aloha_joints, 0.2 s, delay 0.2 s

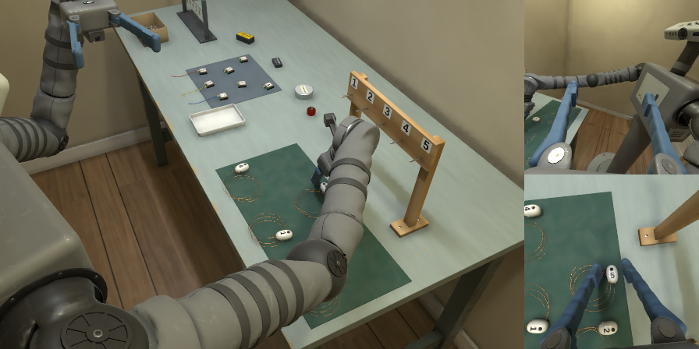R joints 63 6 -54 48 -140 82 -69, 725 8 46, 22 42 -88, 95 -28 10, 37. L joints 35 35 16 117 -83 115 -56, 353 212 466, -16 -99 -7, -98 15 11, 124. Camera 41 -497 870, 48 53 -70, 73 -68 -1
[0.608, 0.615, 0.277, 2.045, -1.453, 2.001, -0.983, 1.00, 1.102, 0.101, -0.938, 0.836, -2.445, 1.434, -1.205, 0.30]

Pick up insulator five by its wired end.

[0.608, 0.615, 0.277, 2.045, -1.453, 2.001, -0.984, 1.00, 1.081, 0.077, -0.940, 0.775, -2.429, 1.373, -1.219, 0.30]
